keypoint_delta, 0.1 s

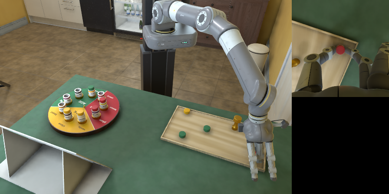R 426 735 601, 20 98 -8, -15 -5 -99, 24, tips 0 -25 176, 30 121 160, 0 23 178, -30 124 158. Base. Camera 769, 0 60 80, 100 1 0

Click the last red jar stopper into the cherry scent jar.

R500501500498500481503501517t500538479i500495504m500445462r500492506 B500500500
